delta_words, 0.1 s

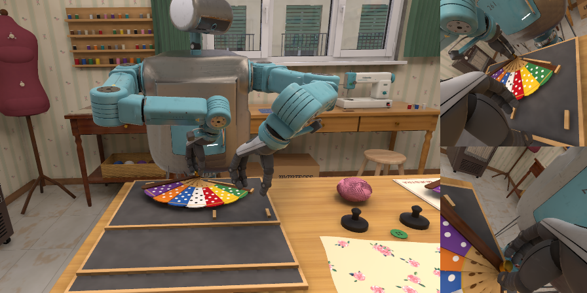R -76 329 796, 1 100 0, -54 0 84, 23, tips 15 28 124, 24 66 125, 6 66 126. L 72 281 576, 0 100 -1, 72 -1 -69, 42, tips 15 -18 124, 21 -75 125, 4 -75 125. Base. Camera 385, 0 30 95, 100 1 0

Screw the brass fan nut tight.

R right 0 ccw 28 open 1t499501500i500501500m500501500 L up 1 tipaway 0 open 1t500500500i500500500m500500500 B500500500
